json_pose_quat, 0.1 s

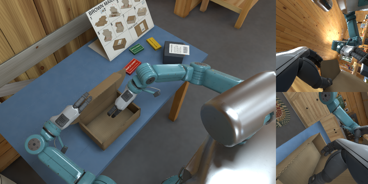R 526 22 943, 33 -1 -94, 3 100 0, 78, tips 15 0 124, 21 93 126, 4 93 125. L 594 144 1073, 28 -90 -34, 39 43 -81, 47, tips 15 -16 125, 21 -77 125, 4 -78 125. Base. Camera 151 387 1823, 35 -45 -82, -77 -64 3
{"right": {"position": [0.526, 0.022, 0.943], "rotation": [0.170, 0.017, 0.985, -0.002], "gripper": 0.078, "thumb": [0.015, 0.000, 0.124], "index": [0.021, 0.093, 0.126], "middle": [0.004, 0.093, 0.125]}, "left": {"position": [0.594, 0.144, 1.073], "rotation": [0.231, 0.091, 0.814, -0.525], "gripper": 0.047, "thumb": [0.015, -0.016, 0.125], "index": [0.021, -0.077, 0.125], "middle": [0.004, -0.078, 0.125]}, "base": [0.000, 0.000, 0.000]}

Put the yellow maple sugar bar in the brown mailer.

{"right": {"position": [0.524, -0.034, 0.941], "rotation": [0.152, 0.069, 0.986, -0.009], "index": [0.021, 0.094, 0.125]}, "left": {"position": [0.596, 0.144, 1.075], "rotation": [0.185, 0.025, 0.820, -0.541], "gripper": 0.046, "index": [0.021, -0.077, 0.126]}}
